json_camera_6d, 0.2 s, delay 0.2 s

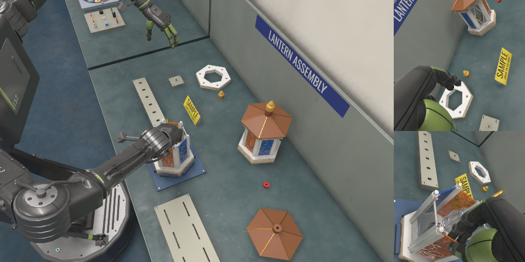R -99 54 980, 3 57 82, 17 -81 56, 0, tips 15 40 124, 24 53 126, 6 54 125, -10 43 56, -22 42 51. L -141 -354 1177, 1 61 79, -92 -30 24, 94, tips 15 7 124, 23 -101 125, 6 -103 126, -10 -40 66, -22 -39 59. Base. Camera 1731, 0 -61 -80
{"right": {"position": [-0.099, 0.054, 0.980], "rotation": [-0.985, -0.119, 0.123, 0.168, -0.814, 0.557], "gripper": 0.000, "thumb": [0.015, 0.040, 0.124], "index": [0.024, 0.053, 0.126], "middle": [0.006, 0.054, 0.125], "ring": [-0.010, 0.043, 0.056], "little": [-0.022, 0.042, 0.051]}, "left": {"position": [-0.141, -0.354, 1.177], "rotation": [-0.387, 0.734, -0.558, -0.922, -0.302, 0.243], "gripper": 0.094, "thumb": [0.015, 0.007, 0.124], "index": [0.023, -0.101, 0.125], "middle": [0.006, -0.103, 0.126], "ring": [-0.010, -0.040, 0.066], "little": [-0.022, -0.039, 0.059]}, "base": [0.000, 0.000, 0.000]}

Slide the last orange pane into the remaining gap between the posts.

{"right": {"position": [-0.098, 0.051, 0.974], "rotation": [-0.985, -0.120, 0.123, 0.169, -0.812, 0.558], "gripper": 0.013, "thumb": [0.015, 0.032, 0.125], "index": [0.024, 0.063, 0.126], "middle": [0.006, 0.063, 0.125], "ring": [-0.010, 0.042, 0.058], "little": [-0.022, 0.041, 0.053]}, "left": {"position": [-0.084, -0.331, 1.231], "rotation": [-0.171, 0.783, -0.598, -0.984, -0.108, 0.140], "gripper": 0.055, "thumb": [0.015, -0.014, 0.125], "index": [0.023, -0.080, 0.125], "middle": [0.006, -0.083, 0.126], "ring": [-0.010, -0.040, 0.066], "little": [-0.021, -0.039, 0.059]}, "base": [0.000, 0.000, 0.000]}
